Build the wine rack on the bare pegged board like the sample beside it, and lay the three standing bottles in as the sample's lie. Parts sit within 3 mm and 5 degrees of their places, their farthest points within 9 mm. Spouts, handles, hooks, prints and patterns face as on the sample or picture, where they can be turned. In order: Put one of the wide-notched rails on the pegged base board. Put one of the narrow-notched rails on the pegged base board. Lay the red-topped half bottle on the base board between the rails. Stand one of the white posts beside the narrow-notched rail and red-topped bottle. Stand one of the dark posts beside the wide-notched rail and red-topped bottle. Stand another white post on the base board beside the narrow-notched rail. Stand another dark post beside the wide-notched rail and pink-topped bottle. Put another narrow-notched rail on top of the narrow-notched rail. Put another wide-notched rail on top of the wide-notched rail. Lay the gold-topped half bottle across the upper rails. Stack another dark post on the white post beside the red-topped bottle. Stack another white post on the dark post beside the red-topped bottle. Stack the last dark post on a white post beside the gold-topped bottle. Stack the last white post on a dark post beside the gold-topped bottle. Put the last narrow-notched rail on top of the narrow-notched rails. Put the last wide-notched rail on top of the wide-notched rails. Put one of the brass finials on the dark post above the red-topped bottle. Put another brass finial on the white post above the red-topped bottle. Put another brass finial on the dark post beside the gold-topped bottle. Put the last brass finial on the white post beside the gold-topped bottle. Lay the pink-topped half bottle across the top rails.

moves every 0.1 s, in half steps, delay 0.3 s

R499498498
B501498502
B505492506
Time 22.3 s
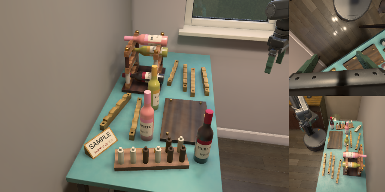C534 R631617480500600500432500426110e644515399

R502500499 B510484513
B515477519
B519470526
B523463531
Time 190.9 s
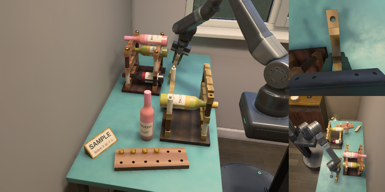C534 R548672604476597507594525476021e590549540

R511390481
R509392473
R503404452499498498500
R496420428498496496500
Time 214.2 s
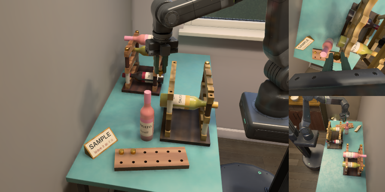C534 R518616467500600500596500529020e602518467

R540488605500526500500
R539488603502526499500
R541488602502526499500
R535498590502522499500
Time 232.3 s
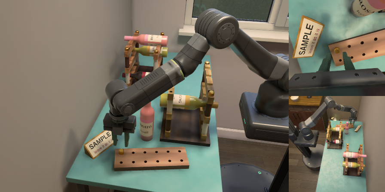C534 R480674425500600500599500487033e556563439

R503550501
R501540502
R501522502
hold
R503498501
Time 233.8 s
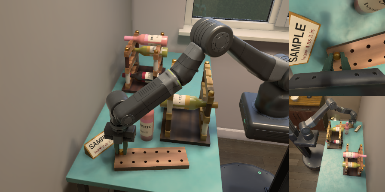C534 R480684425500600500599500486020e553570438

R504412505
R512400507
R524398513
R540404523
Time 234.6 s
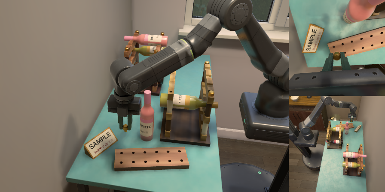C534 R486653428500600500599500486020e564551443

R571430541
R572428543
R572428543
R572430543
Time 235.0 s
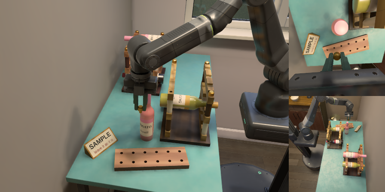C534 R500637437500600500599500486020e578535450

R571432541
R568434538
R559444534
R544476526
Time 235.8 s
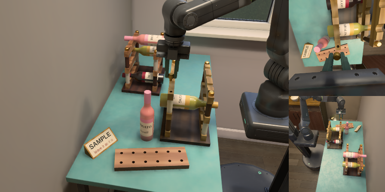C534 R526614452500600500599500486020e609516463

hold
R503500501
hold
R503502501
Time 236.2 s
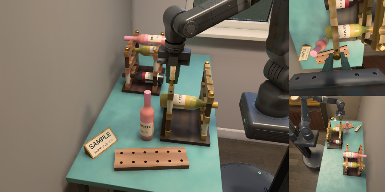C534 R527620452500600500599500486020e608517463

R500514500
R500526500
R501526502
R503520501
R503520501
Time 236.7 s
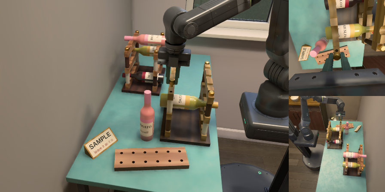C534 R527622452500600500599500486020e607517463

R503522501
R503522501
R503524501
hold
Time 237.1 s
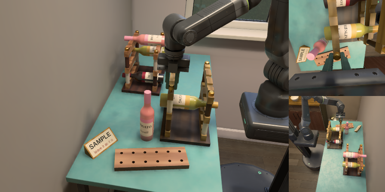C534 R527627452500600500599500486020e604518462

hold
R503506501
R503500501
R503498501
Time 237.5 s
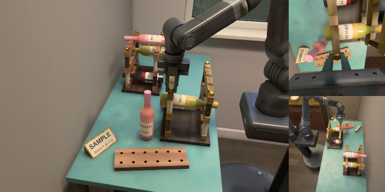C534 R527630452500600500599500486020e603519461

hold
hold
R503498501500500500513
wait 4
R501500502
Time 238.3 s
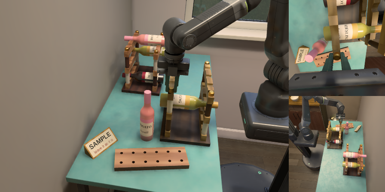C534 R527630452500600500599500486020e603519461

R501488502
R502464504504500500500
R495454498513500498540
R480462487524500495540
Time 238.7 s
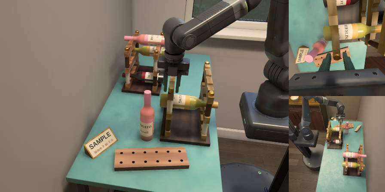C534 R527629452500600500599500486033e603519461

R461484475532502493540
R447502464535502494540
R439514456538502495540
R436516455538502495529
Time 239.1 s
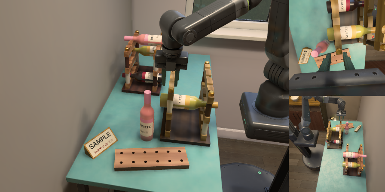C534 R524621451502599513599500486033e603519460

R440518458538500495500
R446520462537500493500
R456530470537502493500
R470546484536502496500
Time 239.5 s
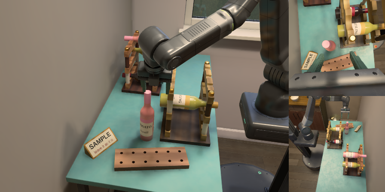C534 R510624441507592539599499484073e588529446

R485562496536500496500
R497572504537500493500
R504578507537502493500
R504580507538502495500
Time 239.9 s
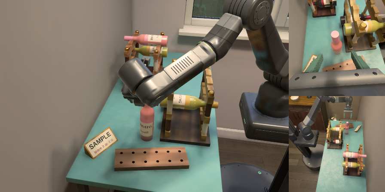C534 R502632435511577563599499483081e574547432

R504574507536500496500
R504566507530500494500
R505550511522500496500
R507532519513500498500
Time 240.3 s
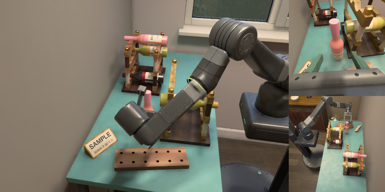C534 R501649436515556581598500482081e564565422

R505514520
R503504512
hold
hold
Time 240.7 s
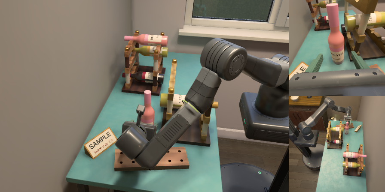C534 R502659439516543589598500482081e559579418

R507506519
R509516538
R510520548
R510522548
R513522549
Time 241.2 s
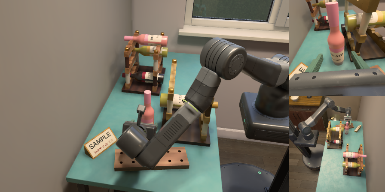C534 R502660441516544588598500482081e559578419

R511522550
R510518544
R508516534
R505508520
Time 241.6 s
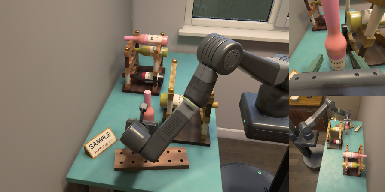C534 R504665451516544588598500482081e557577423

hold
R503498501
R503498501500498500460
R503498501500500500460
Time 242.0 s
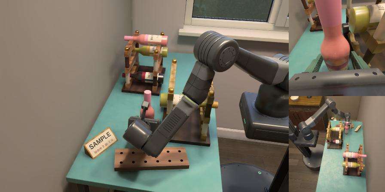C534 R506669458516544588598500482081e555576426

R503498501500500500460
hold
R501498502500500500460
R503498501498500501460
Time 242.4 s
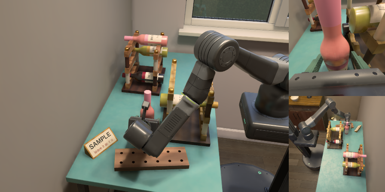C534 R506669458516544589598500482081e555576426

R503498501499500503490
R503498501501500502490
R501498502500500500490
hold
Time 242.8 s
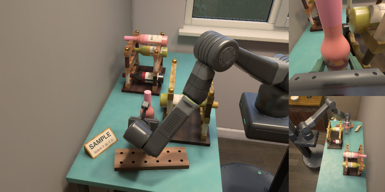C534 R506669458516544588598500482058e555576426

hold
hold
hold
R501478502498502505500
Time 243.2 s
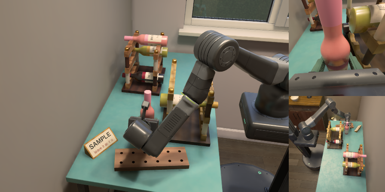C534 R506669458516544588598500482058e555576426

R498456501495506512500
R496436500490512520500
R494426496488518526500
R491420495485520528500
R489422496485520528500
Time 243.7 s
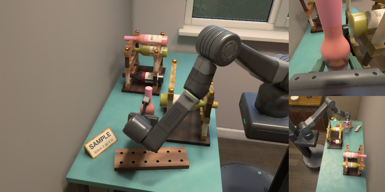C534 R505664458516547587598505479058e557572427

R490424498485520529500
R490424498485520529500
R489424496485520529500
R490426498485520529500
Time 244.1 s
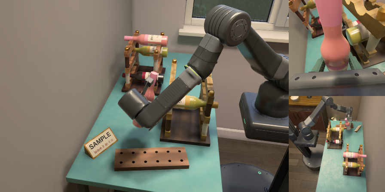C534 R503648458517560578591521464058e562559433

R496430502485518529500
R503434505484518530500
R513444509484520530500
R525454515485520528500
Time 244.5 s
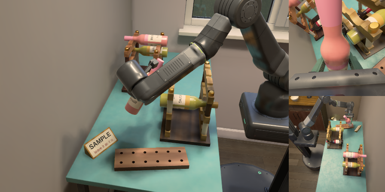C534 R500633457513572568578535448058e569548439

R536462523485520528500
R544470527485520528500
R554478534485518529500
R560482536485518529500
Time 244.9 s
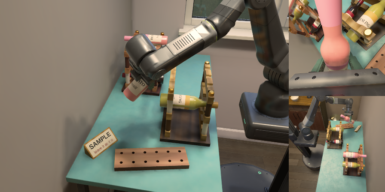C534 R503623459506582557561543433058e579536446

R562484536483520528500
R562484536483520528500
R562484536485520529500
R562484536485520529500
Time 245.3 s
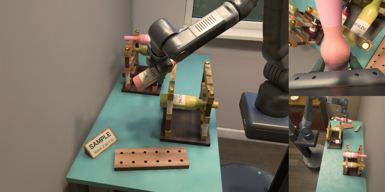C534 R515619466494588547540545421058e594524455

R563484538485520528500
R563484538485518528500
R562482536485518529500
R560486536485520529500
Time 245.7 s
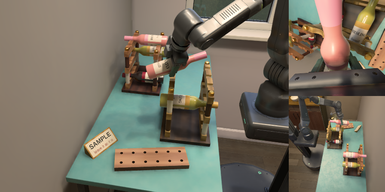C534 R528617474481590538518542411058e613515464

R545502529485520528500
R529520519487518524500
R514534506492510515500
R504538500496504506500
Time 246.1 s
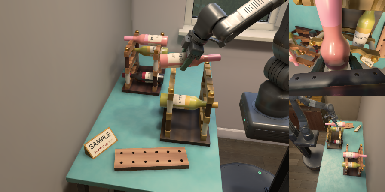C534 R540615482466589532496532405058e632511472

R502526499
hold
hold
hold
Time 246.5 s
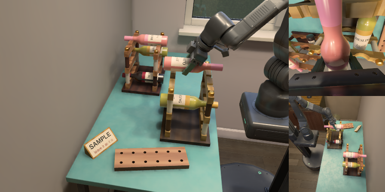C534 R543623484460587529487526404058e634511473

R497510499498500501500
R497526499496500502500
R499530498
R502522499
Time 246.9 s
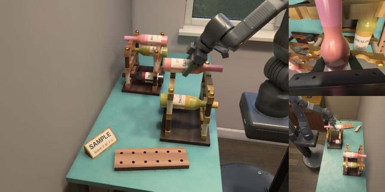C534 R543623484460587529487526404058e633511473

R502516499
R502514499
R503508501
hold
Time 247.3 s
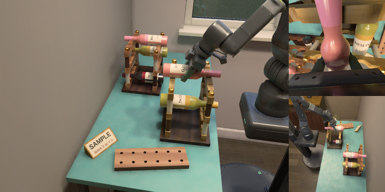C534 R542630484460587528487525404058e628512471

hold
R502500499498500501513
hold
hold
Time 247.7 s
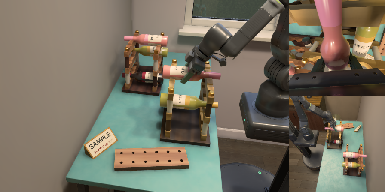C534 R542632484460587528487525404058e625512471

hold
hold
hold
R506490499
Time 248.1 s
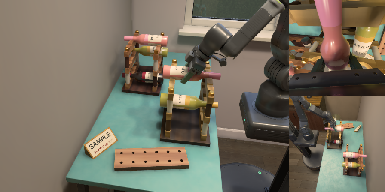C534 R542632484459587527487524404064e625512471

R513472494
R523448487
R527426482
R523412484
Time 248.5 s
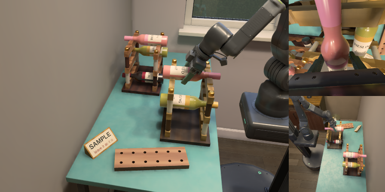C534 R543630483459587527487524404071e627512471

R512406492
R504418498
R500438500
R500462500
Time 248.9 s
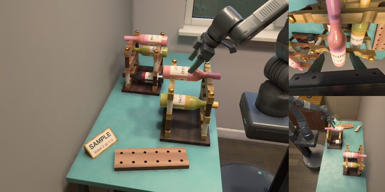C534 R547614480459587527487524404071e643510475

R500484500
hold
R498500501
hold
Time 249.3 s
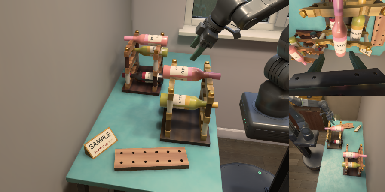C534 R548602480459587527487524404071e652511479

hold
hold
R497502499
hold
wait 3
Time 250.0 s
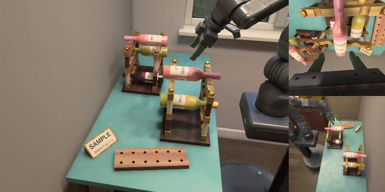C534 R548602480459587527487524404071e652511479

hold
hold
hold
hold
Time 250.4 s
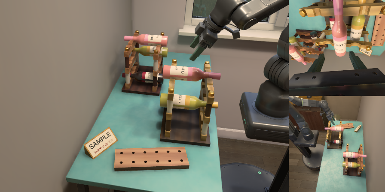C534 R547602480459587527487524404071e652511479

hold
hold
hold
hold
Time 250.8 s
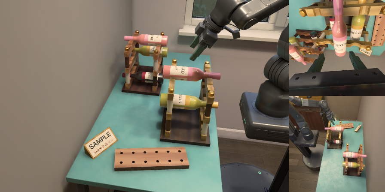C534 R547602480459587527487524404071e652511479

done
